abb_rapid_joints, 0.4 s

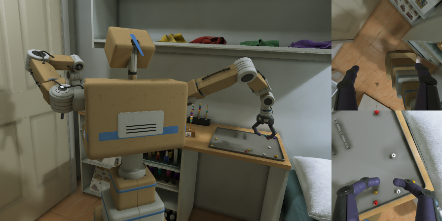R joints 53 144 -100 90 -37 27 -148, -73 -742 85, 12 -23 -97, -94 -35 -3, 26, tips 0 -22 130, 0 21 131. L joints 122 25 -106 97 -84 25 -110, 408 216 137, 0 0 -100, 0 -100 0, 126, tips 0 75 146, 0 -74 147. Torso joints 387. Base. Camera -936 276 521, 88 -41 -25, -41 -91 5
T_ROB_R: MoveAbsJ [52.6,144.0,-100.4,90.2,-36.6,26.5,-148.1], vmax, fine, tool0;
T_ROB_R: g_MoveTo 26.1;
T_ROB_R: Set_thumb [0.0,-21.8,130.3];
T_ROB_R: Set_index [0.0,21.0,130.7];
T_ROB_L: MoveAbsJ [121.9,25.4,-105.6,97.1,-84.0,25.0,-110.4], vmax, fine, tool0;
T_ROB_L: g_MoveTo 126.1;
T_ROB_L: Set_thumb [0.0,74.6,146.0];
T_ROB_L: Set_index [0.0,-74.0,146.6];
Set_torso [386.8];
Set_base [0.0,0.0,0.0];

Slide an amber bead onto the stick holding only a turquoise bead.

T_ROB_R: MoveAbsJ [58.0,140.7,-113.8,76.4,-34.7,31.5,-151.1], vmax, fine, tool0;
T_ROB_R: g_MoveTo 26.6;
T_ROB_R: Set_thumb [0.0,-22.3,130.1];
T_ROB_R: Set_index [0.0,21.7,130.2];
T_ROB_L: MoveAbsJ [121.8,25.3,-105.7,97.0,-84.0,25.0,-110.5], vmax, fine, tool0;
Set_base [0.2,0.1,0.0];
